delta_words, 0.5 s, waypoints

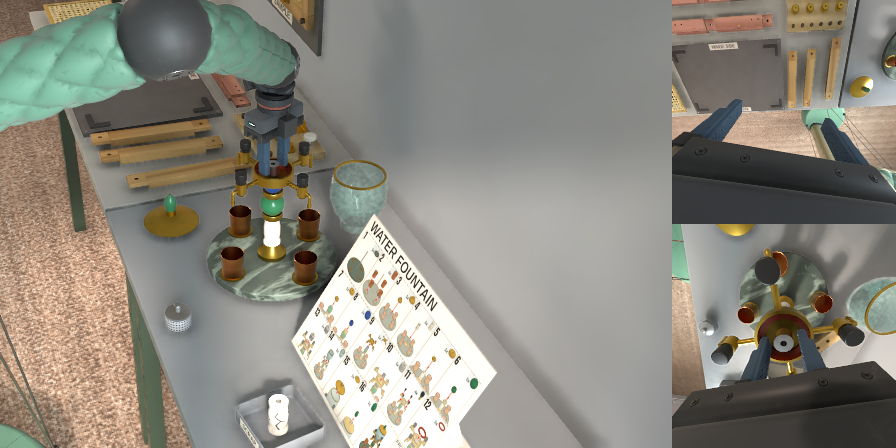R -70 949 1507, 0 100 0, 67 0 75, 38. L -347 708 2036, 0 100 0, 11 0 -99, 110. Base. Camera 1185, 3 58 81, 100 -5 0

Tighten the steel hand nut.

R down 1 ccw 64 L right 1 tipaway 0 B500500500
